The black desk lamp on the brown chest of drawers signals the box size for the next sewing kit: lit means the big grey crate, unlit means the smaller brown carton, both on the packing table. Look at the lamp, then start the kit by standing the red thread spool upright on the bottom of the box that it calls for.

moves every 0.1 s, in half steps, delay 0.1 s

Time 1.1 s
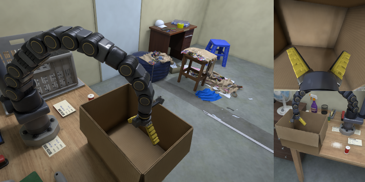C537 R509623345499600500568500426088e472545355

hold
R496492511
R491480530500502500500
R487464551500506500500
R482450568502512498500
R481442581504518497500
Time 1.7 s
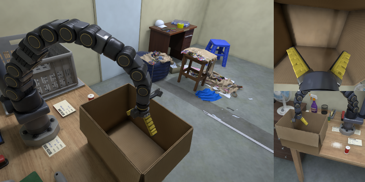C537 R507617353500600500565500424088e469540359

R479438585504526497500
R479442585503532495500
R481444581503536495500
R480448579503538495500
R478454579503538493500
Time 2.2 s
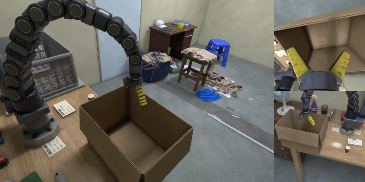C537 R502602375504600502542500409088e459527375

R475462582503536493500
R473470582503536495500
R471476585503538493500
R467488587501538494500
R465500586501536494500
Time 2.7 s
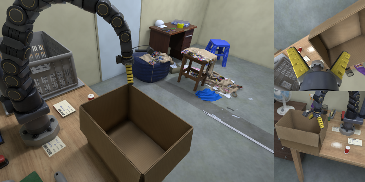C537 R494593397511599501508500400088e447520393

R463510584501536494500
R460520581501538496500
R460530579499538496500
R461538576499538494500
R461544572499538494500
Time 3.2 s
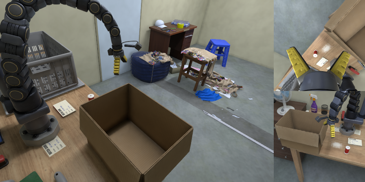C537 R484598419516599495473499404088e435524413

R460550570499536494500
R460556569497536494500
R458560569497536496500e461562564
R454564572499532496500e464562560
R457562573499524496500e477550549
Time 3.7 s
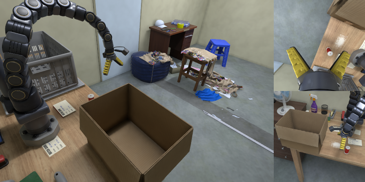C537 R473613438518597486443499418088e425537432

R458558569500518498500e487538541
R466546555500512500500e494528532
R477532539500506500500
R486520523
hold
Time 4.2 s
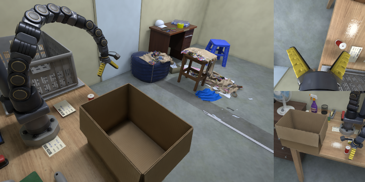C537 R464626453518597483433500426088e421547442

hold
hold
hold
R485506486
R468512471503500504500
R452518458510500510500
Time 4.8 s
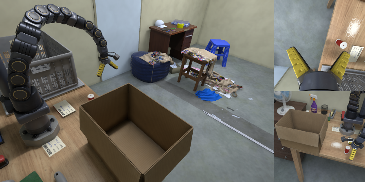C537 R463627452518597483433500426088e420548443

R441524448515500515500
R434530439515500517500
R432536439515500517500
R437542445513500514500
R449546455508500509500
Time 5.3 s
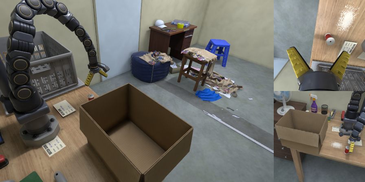C537 R447634438505600496433500426088e420542435

R468544471503500506500
R485536486
R495522493
hold
hold
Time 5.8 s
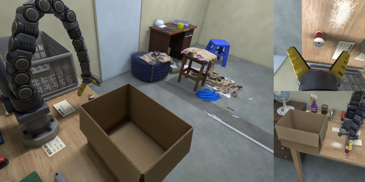C537 R439644431500600500433500426088e429546430

hold
R500500500
R500502500
R500514500
R500528500
R502538500
R500542500
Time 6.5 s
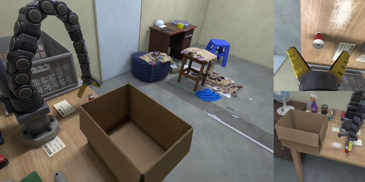C537 R439647431500600500433500426088e431548431

R500540500
R500534500
R500528500
R500524500
R500514500
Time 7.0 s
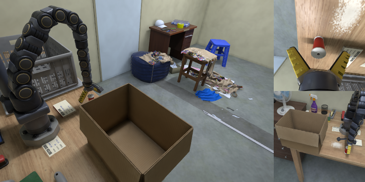C537 R439657431500600500433500426088e439558432

hold
hold
R500500500500500498460
R500500500500500498460
R500500500500500500460
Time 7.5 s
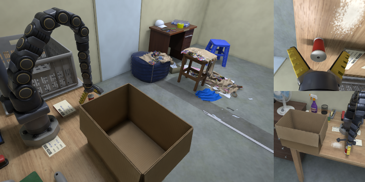C537 R439658431500600500433500426082e440559432

R500498500500500500460
R500500500500500500460
R500500500500500500471
R500496500
R500474500
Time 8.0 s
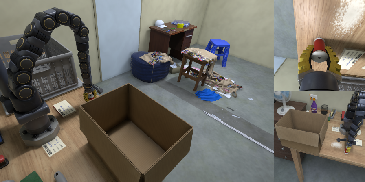C537 R439658431501600500433500426023e440559432

R500448500
R500424500
R500414500
R500424500
R500444502
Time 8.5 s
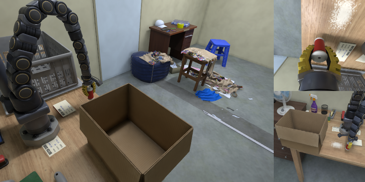C537 R439643431501600500433500426023e428545430

R500470500
hold
hold
hold
R508482490
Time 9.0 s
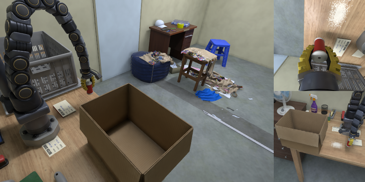C537 R439636431501600500433500426023e422540429

R517458481
R527436469
R531420462
R536410455500502500500
R538406454500504500500
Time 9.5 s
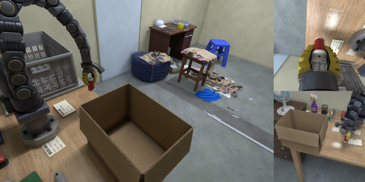C537 R445621424501600500433501426023e419531422

R541410450500508500500
R544416443500512500500
R549422438500516500500
R555430433500518500500
R559444426500518500500
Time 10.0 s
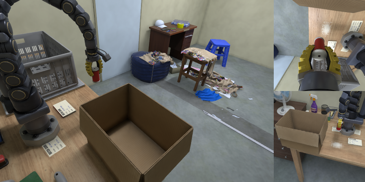C537 R457597409501600500425501433023e416519410

R565456421500518500500
R568470416500518500500
R567484414500520500500
R569496414500520500500
R569508412500518500500
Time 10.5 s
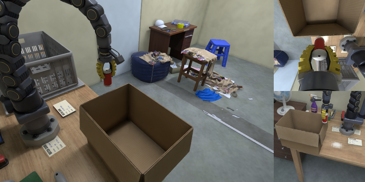C537 R474588387500600501415501448023e430515396

R567522414500518500500
R562536419500520500500
R558556428500518500500
R551574436500516500500
R543586449500512498500
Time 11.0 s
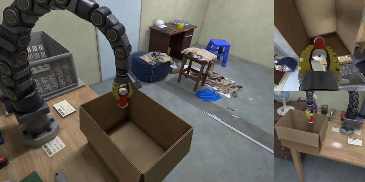C537 R491598365499600501407500463023e450522379

R533596461498510498500
R525604471
R520606476500502498500
R517608481
R513608483
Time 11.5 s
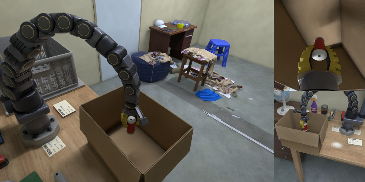C537 R499625355500600501405500469023e465539368

R508604488500500500500
R507592493
R504570497
R502548500
R500522500
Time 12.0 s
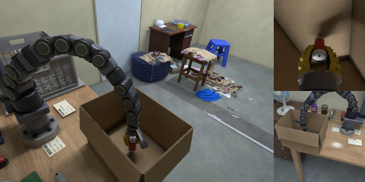C537 R501649353500600501405500469023e474558362

hold
hold
hold
R502504500
R502510500
R500514500
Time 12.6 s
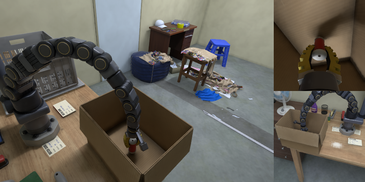C537 R501652353500600501405501469023e475561362

R498516500
R500514500498500500500
R500510500
hold
hold
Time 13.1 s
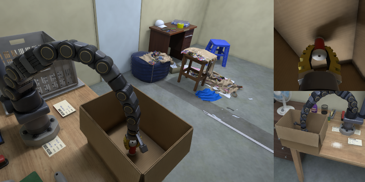C537 R501655353500600500405500469023e476564362

hold
R500504500
R500508500
hold
hold
R500504500500500500535
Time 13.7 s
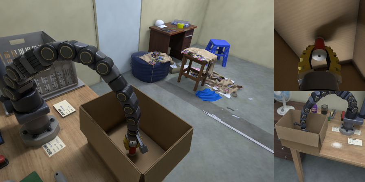C537 R501656353500600500405500469023e477564362

hold
hold
hold
hold
hold
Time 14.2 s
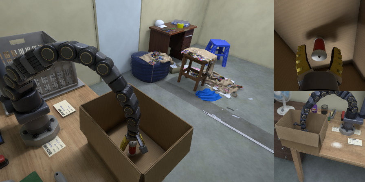C537 R501656353500600500405500469063e477565362

R500486500500500500525
R500460500
R500432500
R500412500
R500398500
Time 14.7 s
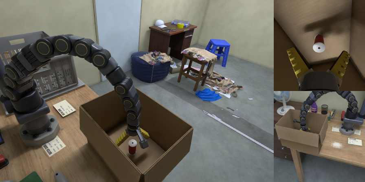C537 R501646353500600500405500469088e474558363

R500394502
R500390500
R500392500
R500394500
R498400500
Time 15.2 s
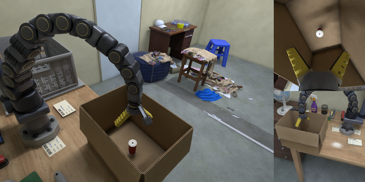C537 R501616353500600500405500469088e465538365

R500414498
R500436498
R500464500
R502484502
hold
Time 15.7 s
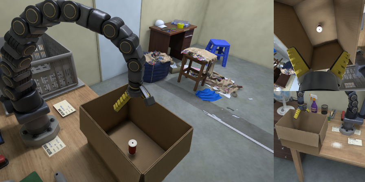C537 R501599353500600500405500469088e459528366

hold
R500502500
hold
hold
hold
